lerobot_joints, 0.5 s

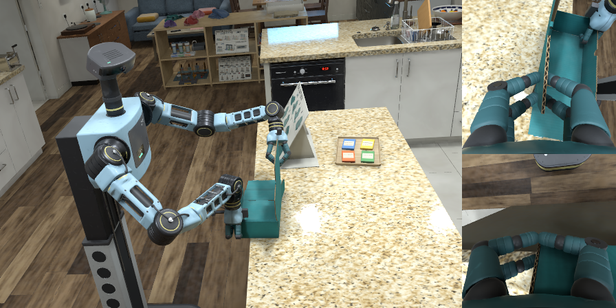R joints 44 27 -66 94 46 -97 -30, 439 -116 914, 0 -11 -99, 6 99 -11, 0, tips 19 -7 107, 19 6 106, -19 17 106, -19 -8 106. L joints 55 19 -25 55 72 -94 23, 609 148 1073, 3 -64 -77, -99 -13 7, 0, tips 18 9 127, 19 -4 124, -19 -6 126, -19 6 126. Torso joints 831. Base. Camera 631 -1441 1969, -12 88 -46, 99 8 -10
{"right_j1.pos": 43.6, "right_j2.pos": 26.7, "right_j3.pos": -65.7, "right_j4.pos": 94.0, "right_j5.pos": 46.0, "right_j6.pos": -97.2, "right_j7.pos": -29.5, "right_grip.pos": 0, "right_thumb_x.pos": 18.6, "right_thumb_y.pos": -7.0, "right_thumb_z.pos": 106.8, "right_index_x.pos": 18.6, "right_index_y.pos": 5.7, "right_index_z.pos": 105.9, "right_middle_x.pos": -18.6, "right_middle_y.pos": 16.7, "right_middle_z.pos": 106.2, "right_ring_x.pos": -18.6, "right_ring_y.pos": -7.8, "right_ring_z.pos": 106.4, "left_j1.pos": 55.5, "left_j2.pos": 19.4, "left_j3.pos": -24.8, "left_j4.pos": 55.1, "left_j5.pos": 71.6, "left_j6.pos": -94.0, "left_j7.pos": 23.1, "left_grip.pos": 0, "left_thumb_x.pos": 17.7, "left_thumb_y.pos": 9.1, "left_thumb_z.pos": 126.8, "left_index_x.pos": 18.6, "left_index_y.pos": -3.7, "left_index_z.pos": 124.2, "left_middle_x.pos": -18.6, "left_middle_y.pos": -6.3, "left_middle_z.pos": 125.9, "left_ring_x.pos": -18.6, "left_ring_y.pos": 6.3, "left_ring_z.pos": 125.6, "t1.pos": 831.1, "forward.pos": 0.0, "left.pos": 0.0, "turn_left.pos": 0.0}

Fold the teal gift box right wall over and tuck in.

{"right_j1.pos": 43.3, "right_j2.pos": 25.4, "right_j3.pos": -66.6, "right_j4.pos": 90.5, "right_j5.pos": 45.2, "right_j6.pos": -95.5, "right_j7.pos": -30.6, "right_grip.pos": 0, "right_thumb_x.pos": 18.6, "right_thumb_y.pos": -6.9, "right_thumb_z.pos": 106.7, "right_index_x.pos": 18.6, "right_index_y.pos": 5.1, "right_index_z.pos": 106.1, "right_middle_x.pos": -18.6, "right_middle_y.pos": 17.1, "right_middle_z.pos": 106.3, "right_ring_x.pos": -18.6, "right_ring_y.pos": -7.0, "right_ring_z.pos": 106.4, "left_j1.pos": 56.5, "left_j2.pos": 18.7, "left_j3.pos": -25.2, "left_j4.pos": 52.7, "left_j5.pos": 71.3, "left_j6.pos": -93.7, "left_j7.pos": 22.2, "left_grip.pos": 0, "left_thumb_x.pos": 18.7, "left_thumb_y.pos": -5.9, "left_thumb_z.pos": 118.9, "left_index_x.pos": 18.6, "left_index_y.pos": 17.3, "left_index_z.pos": 110.2, "left_middle_x.pos": -17.6, "left_middle_y.pos": 20.6, "left_middle_z.pos": 105.9, "left_ring_x.pos": -17.6, "left_ring_y.pos": -19.7, "left_ring_z.pos": 106.6, "t1.pos": 830.1, "forward.pos": 0.0, "left.pos": 0.1, "turn_left.pos": 0.0}
